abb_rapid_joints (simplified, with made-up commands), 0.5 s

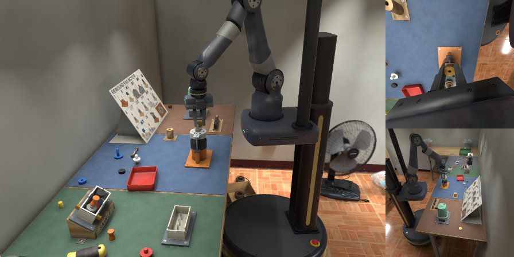R joints -27 25 106 0 49 110, 380 165 149, 0 0 -100, -99 -13 0, 23. Torso joints 523. Base. Camera 409 1403 668, 0 -92 -40, -100 2 -5
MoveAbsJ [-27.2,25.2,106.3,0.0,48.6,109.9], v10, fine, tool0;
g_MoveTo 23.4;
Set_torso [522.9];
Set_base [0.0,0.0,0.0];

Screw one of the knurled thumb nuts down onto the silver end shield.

MoveAbsJ [-27.1,25.3,106.3,0.1,48.4,166.5], v10, fine, tool0;
g_MoveTo 38.4;
Set_base [-0.1,-0.1,0.0];
